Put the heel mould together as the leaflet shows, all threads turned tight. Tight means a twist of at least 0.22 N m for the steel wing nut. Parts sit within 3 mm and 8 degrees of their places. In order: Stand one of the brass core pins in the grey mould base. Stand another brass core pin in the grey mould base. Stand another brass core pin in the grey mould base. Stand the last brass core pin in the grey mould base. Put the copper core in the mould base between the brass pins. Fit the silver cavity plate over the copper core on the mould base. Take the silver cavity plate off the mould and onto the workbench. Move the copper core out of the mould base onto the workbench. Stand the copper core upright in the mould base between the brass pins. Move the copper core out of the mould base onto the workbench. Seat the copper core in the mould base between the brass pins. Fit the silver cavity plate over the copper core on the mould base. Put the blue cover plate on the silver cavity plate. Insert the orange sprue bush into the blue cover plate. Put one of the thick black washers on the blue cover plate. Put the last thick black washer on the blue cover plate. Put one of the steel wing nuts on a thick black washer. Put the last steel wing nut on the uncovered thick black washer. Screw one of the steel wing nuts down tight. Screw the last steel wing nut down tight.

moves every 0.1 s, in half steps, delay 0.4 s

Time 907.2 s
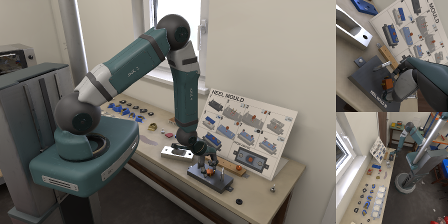C527 R540666444516597483571500570030t515516625i515578626m506544575e502527424

Rt500505500i500494500
Rt500505500i500494500
Rt500505500i500494500
Rt500502499i500496499m500500499
Rt500506498i500493498m500500498
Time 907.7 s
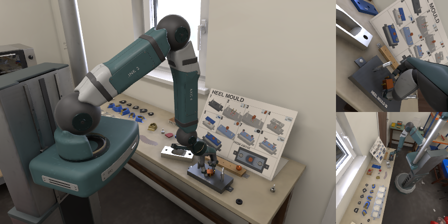C527 R540666444516597483571500570022t515520625i515572626m506544575e502527424

Rt500510498i501490497m500500497
Rm500500497
Rt501511498m500500497
Ri501491498m500500497
Rm500500497
hold
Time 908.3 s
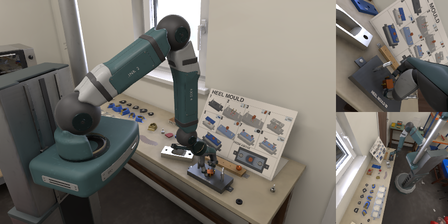C527 R540666444516597483571500570018t515522624i515568625m506544572e502527424

Rm500500497
hold
R500494500t500510498m500500497
R500490500
R500484500m500500497
R500480500
R500476500
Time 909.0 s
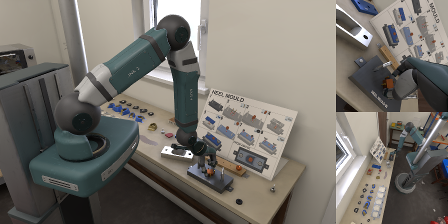C527 R540666444516597483571500570018t515523624i515568625m506544567e502527424

R500478498
R500486498
hold
hold
hold
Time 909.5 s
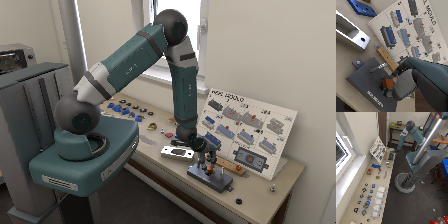C527 R540662444516597484571500570018t515523624i515568625m506544563e500523423

R500494500
R502474498
R509452495500502500500
R532442479500508500500
R558444464500514500500
R578466452500518500500
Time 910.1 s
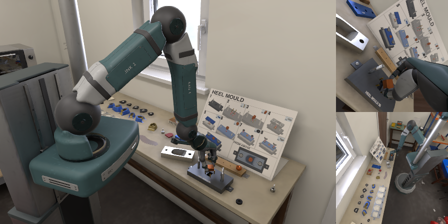C527 R540660444516597483571500570018t515523624i515568625m506544563e499521422

R587490445500518500500
R589512446500518500500
R584528447500516500500
R574550452500514500500
R563568457500510498500
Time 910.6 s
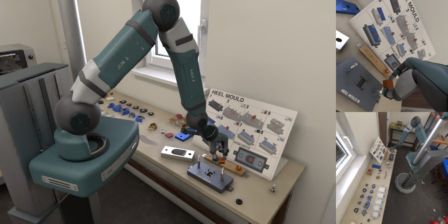C527 R549648439515597482576500565018t515523624i515568625m506544563e495513414

R550574465500508498500
R539570472500506498500
R524552483500504498500
R511534491
R504524496
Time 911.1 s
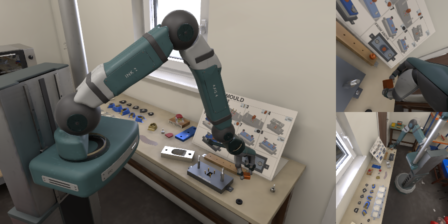C527 R572658425512597480586500552018t515523624i515568625m506544563e507525408

R500520498500500500500
hold
R498502500
R498502500
R500502500
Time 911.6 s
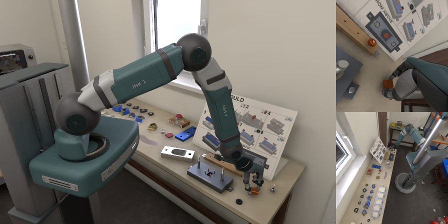C527 R579671421511597480587500549018t515523624i515568625m506544563e515538407

Rt501508498m500501499
Rt500507499i501493499m500501500
R500502500502502500500t500506499i501494499m500501501
R500500498506510503500t500505499i501495499m500500502
R502500496511518507500i501496499m500499503
R502500496515522508500t501504499m500499503
R502500498515524506500m500499503
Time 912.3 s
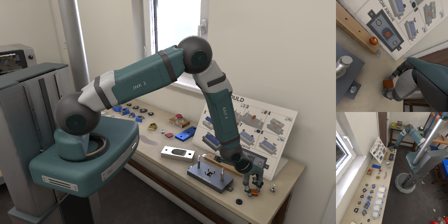C527 R579672421511597480588500548019t515522624i515568625m506545563e515539407

R500500496517524506500t501504500m500500503
R500500496515524506500i500497500
R500500496516524504500
R500502496516522502500t501503500i500497500
R500502498510514501500t500501500i500499500
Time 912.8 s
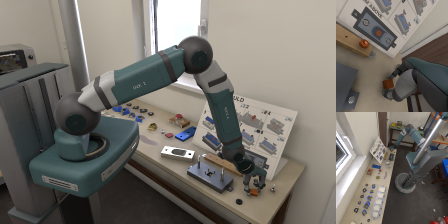C527 R579672420503600491595500532019t514522624i515568625m506544567e515539406

Rt500498500i500500499m500500499
Rt500496500i500503500
Rt500494500i500505500
Rt500493500i500509500m500500502
Rt501494500i500509500m500500505
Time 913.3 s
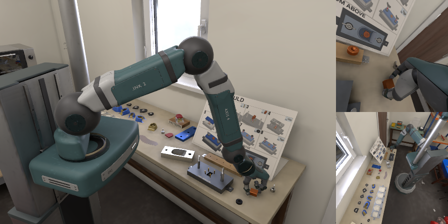C527 R579672420500600503599500514019t514522625i515569626m506544568e516539405

Rt501499500i500507500m500500505
Rt501501500i500504500m500500504
Rt500502500
Rt500503500
Rt500504500i500497500m500500499
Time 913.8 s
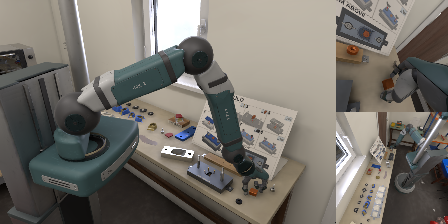C527 R579672420500600502599500515031t515514625i515578626m507544571e516539405

Ri500496500m500500498
R500500498500502500500
R500498496508510501500t500499500i500499500m500500502
R500498496516522502500t500498500
R500498496520526500500
R498500496520526500500
R496500496520526500500
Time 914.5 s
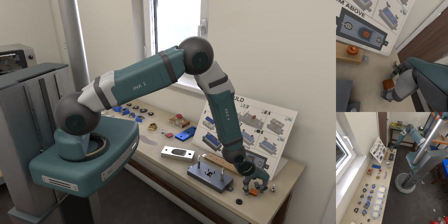C527 R579672420500600503599500513027t515518625i515577626m507544572e516539405

R497500494520528498500
R497500494521526496500
R497502494521526494500
R495502493523526495500
R495500493523524495500
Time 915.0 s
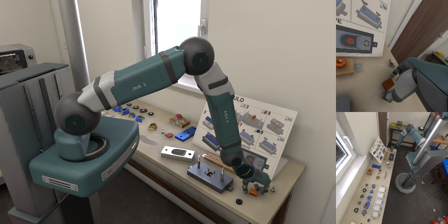C527 R578672420502598521599500488029t515516625i515577626m506544574e516539403

R495500493521524492500
R495502493523522491500
R494504495523522489500
R494504495523520489500
R494504495522518486500
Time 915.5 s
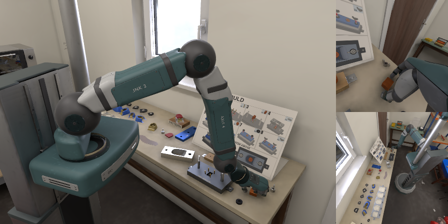C527 R578671419515591539593500464029t515516625i515577626m506544574e517540402

R494506495519514488500
R496504498511508493500
hold
hold
hold
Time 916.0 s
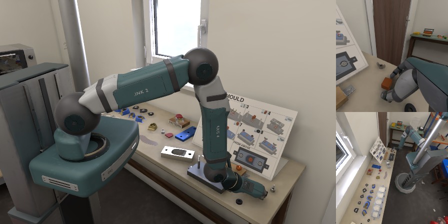C527 R577672418533578553585500447029t515516625i515577626m506544574e518545401

hold
Rt500505500i500495500
hold
Rt500506500i500494500
Rt499505500i500494500
Rt499505500i500494500
Rt499505500i500494500
Rt499506500i500494500
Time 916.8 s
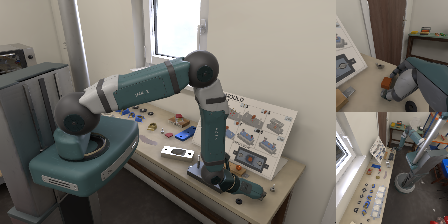C527 R577672418535576554584500445026t516518625i515575626m507544574e519547401

Rt499506500i500494500
Rt499502499i500498499
Rt500506498i501495498m500500499
Rt500509497i501491497m500500497
Rt500507499i501494499
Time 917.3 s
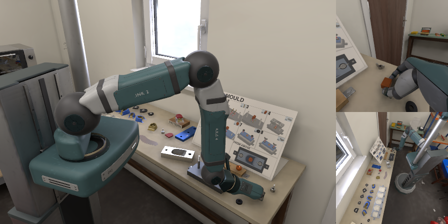C527 R577672418535576554584500445014t516525625i515566626m507544574e519547401

Rt499505499i500496499m500500497
Rm500500497
Rm500500497
Ri501495499m500500497
hold
Rt500506499i501494499
Rm500500499
Ri501493498m500500498
R500490500
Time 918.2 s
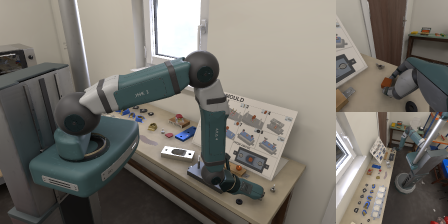C527 R577672418536576554584500445012t516527625i515565625m507544569e519547401

R500480500t500507498
R502478500496498502500
R502482500491492507500
R502486502483486510500t501508498i501493498m500500499
R504492502477480511500t501509498i501491498m500501498
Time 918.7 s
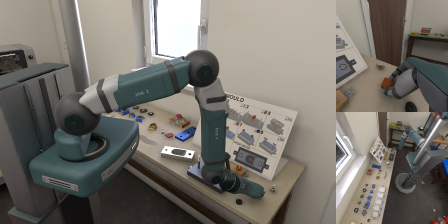C527 R577671418535576554584500445012t516526625i515564625m507544566e519546401

R504496502474478513500t501511498i501490498
R506496505474476513500t501512497i501489497m500501498
R504496504477476509500t501513497i502487496
R504498504477474507500i502486496
R504498502477474507500t501513497
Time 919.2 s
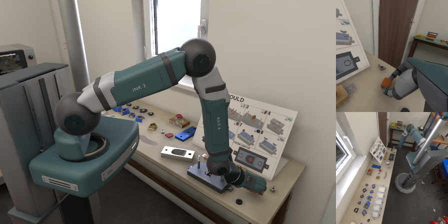C527 R577668418523586546590499456012t516527624i515564625m507545565e516540401

R504498502477472505500
R504498504477472504500
R502498504477472504500
R502498504478472502500
R502498504480472500500
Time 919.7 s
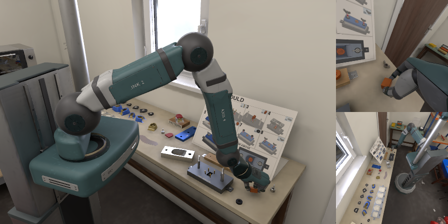C527 R577668418506596528598500478012t516527624i515564625m507545563e515536402

R500498504480470500500
R500500504478470500500
R502500504480470498500
R500500504480470496500
R498500504481470494500
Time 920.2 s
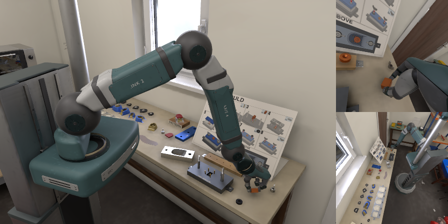C527 R578668418500600508600500506012t516527624i515564625m507545563e514535403

R498500504481472492500
R500500504481472492500
R498500504481472492500
R498500504481472490500
R498500504481472488500
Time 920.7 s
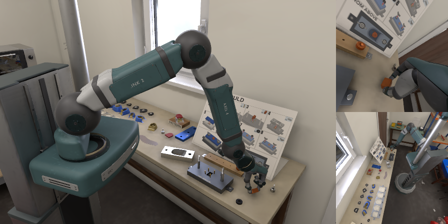C527 R578668419504599488594500534012t516527624i515564625m507545563e514535405

R496502502481472488500
R496502502479474486500
R496502502482474484500
R496502502482476482500
R496504500480476480500
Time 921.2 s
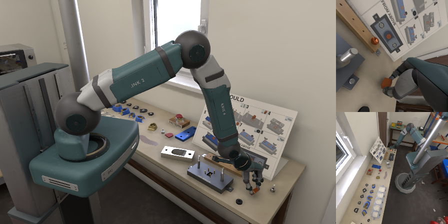C527 R578668419519594473582500558012t516527624i515564625m507545563e514535406

R496504500480476480500
R496504500482478478500
R496504500483480476500
R496504500483482476500
R498504500485486476500
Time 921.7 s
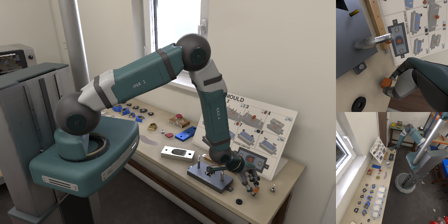C527 R578668419542583464565500576012t516527624i515564625m507545563e514538408

R498502500492492485500
hold
hold
R500506498500500500500
R500514498
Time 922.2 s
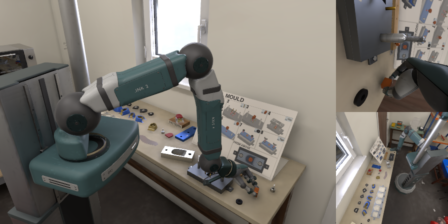C527 R578669419564566461552500585012t516527624i515564625m507545563e516544410

hold
R500502500
hold
hold
Rt502511497i502490497
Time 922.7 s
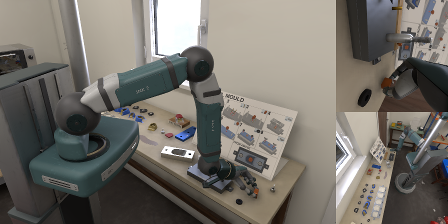C527 R578670419565565461552500586012t516527624i515564625m507545563e517546410

Rt502508498i501492498
R500502500t502507498i501494498
R500504500t502506499m500499501
R502502500507506511500t501505499i500495499m500499502
R504500500514512520500i500496499m500499503
R504498498515516524500t501504499m500500503
R504498498515518524500m499500503
R504498498518518522500i501496499
R506496499518520520500m500500502
R504496498518520518500t501504500m500500502
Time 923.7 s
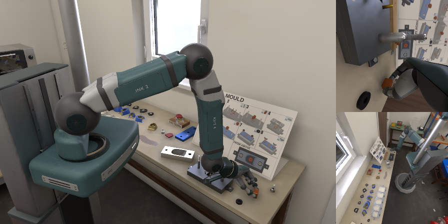C527 R578671419559571461556500583013t515526624i515564625m507544565e517544409

R504498498518522518500
R504498498518522516500
R504498498517522514500
R504498496517524514500i500497499m500500501
R504498496519526514500
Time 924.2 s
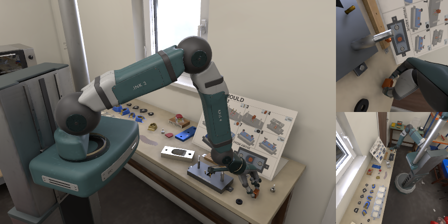C527 R578670419536587465570500572013t516526624i515565625m506544568e515539408

R504498498519526512500
R504498498517524510500t501503499
R502500496517524508500
R502500496515522506500
R500500498506508503500
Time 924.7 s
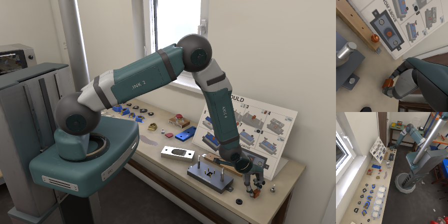C527 R579670418516596475584500554013t516526625i515565625m506544570e515538406

R498500500494492497500
R498500502491484495500
R500500502491486495500
R500500500494492497500
hold
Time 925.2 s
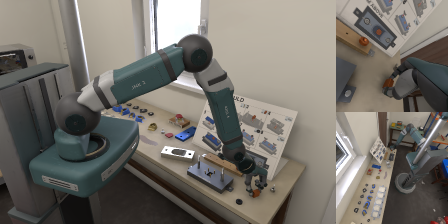C527 R579670418506599485592500538013t516526624i515565625m506544570e515537405

hold
Rt500505499i500495499
R500496500t500509498i501491498m500500499
R498478502t500510498i501490498m500500497
R494454503500498500500
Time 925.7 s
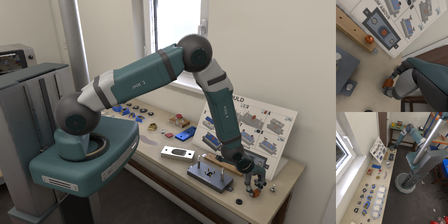C527 R579670418510597480589500546013t516526624i515565625m506544570e515537405

R489430507t501510498m500500497
R481414512500496500500m500500497
R465414524500494500500m500500497
R446426534500490502500
R431454545500486502500t500509498m500501498
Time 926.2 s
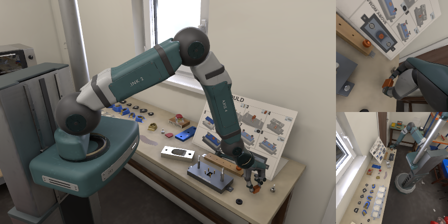C527 R578663419511597480589500546012t516527624i515564625m506544567e513533405

R420482553500484500500
R413496559500482500500
R413502559500482502500
R417516557500482502500
R424534552500482500500
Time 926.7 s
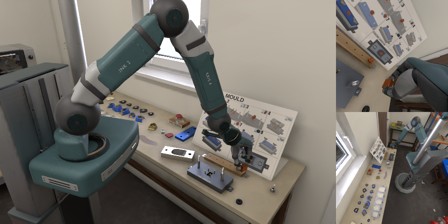C527 R567646426512597481585500553012t516527624i515564625m507544563e499515407

R445556540500486500500
R465572526500492500500
R482566514
R493546507
R496524504500500500500
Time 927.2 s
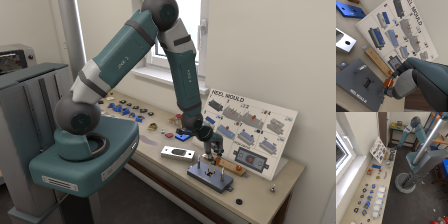C527 R543650442516597483574500568012t516527624i515564625m507545563e494513416

hold
R500498500500500500500
R500498500
R500500500
R500504500
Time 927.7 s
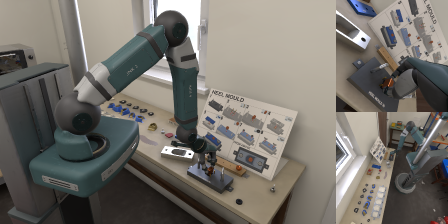C527 R540663444516597484572500570012t516527624i515564625m507545563e501524423

R500510498
R500512498
R500510500
hold
hold
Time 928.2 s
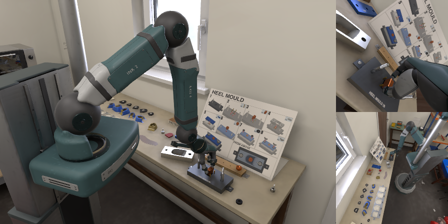C527 R540664444516597484572500570012t516527624i515564625m507545563e501524423

hold
R500504500
R500510502t499507498i501492498
Rt500502500i501497500
Rt501499500i500501500
Rt501497500i500504500
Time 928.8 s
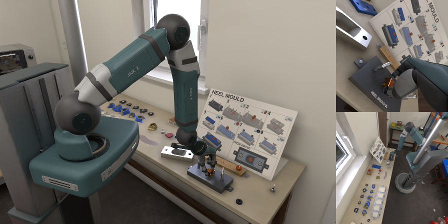C527 R540666444516597484572500570012t516527624i515564625m507545563e502526424

R498506500t501495500i500506500
Rt500494500i500508500m500499505
Ri500507500m500499506
Rt500495500i500506500m500500506
Ri500505500m500500506
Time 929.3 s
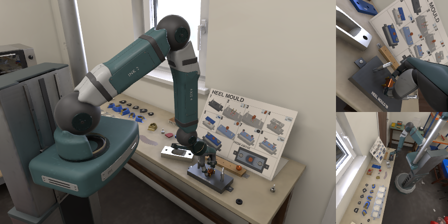C527 R540666445516597484572500570014t516526624i515565625m507545563e502527424

Rt500496501m500500506
Rt500501500i500500501
Rt501506500i501494500m500500501
Rt501509499i501490499m500500497
R498502498t501511498i501488498
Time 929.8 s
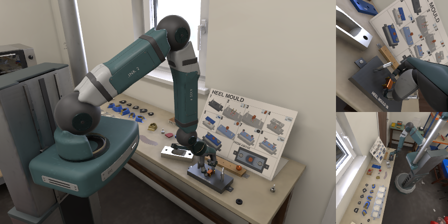C527 R540667445516597484572500570021t515522624i515572625m507544570e502527424

R498486500t501508498i501492498m500500497
R497466506500498500500t500504499i500498499m500500498
R484450520500494500500t500496501i500505501m500500499
R470444537500488500500t500483502i499517502m500500502
R456446551500482500500t500474501i499525501m500499504
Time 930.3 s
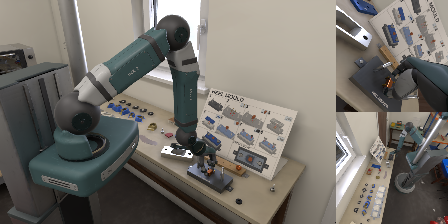C527 R539666445516597484572500570015t515526624i516568625m507544572e502527424

R448450565500478500500t500478500i500521500m500500504
R441464574500476500500t500487499
R437484577500474500500
R437508579500474500500
R439528578500476500500
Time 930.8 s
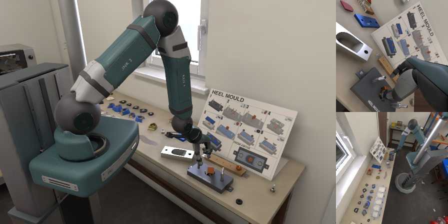C527 R534654452517597485565500576034t515513625i515582626m507543572e492516425

R442548570500478500500
R449560561500482500500
R460556548502486500500
R470540535502490500500
R482520518
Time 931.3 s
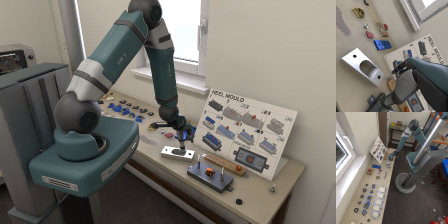C527 R519651470521597489548500588052t515501624i515593626m507544574e482514435

R493506505
R498500502500500500500
hold
R500496498500502500500t500507500i500495500
R510484487506512505500t500513500i500489500
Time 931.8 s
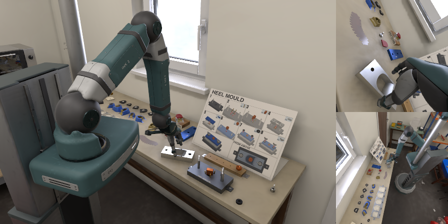C527 R509664483522597492535500594053t515500624i515593626m507544574e482525447

R517470476509522507500t500513500i500489500
R522462468513530510500t500511500i500489500
R526460467515532512500t500510500i500489500
R526464467513534511500t500501500i500497500
R526468465515532512500t500506499i500493499m500500498
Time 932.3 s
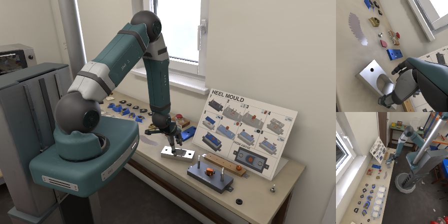C527 R509664483521597492536500593048t515504624i516590626m507544574e482524446

R526474465515532510500t500502500i500497500m499500500
R526480463515532510500t500503500
R526484463515532510500t500502500i500497500m500500501
R526488463515532510500t501508499i501491498m500500498
R526494463517534510500t500501500i499500500m500500501
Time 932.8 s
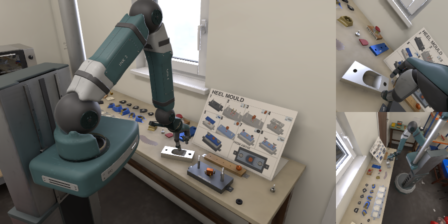C527 R515653474509600501564493576026t515518624i515575626m507544574e483516437

R524498462517534510500i499503500
R524500462517532508500
R524500462517532508500
R524500462517532508500
R525500460517532508500
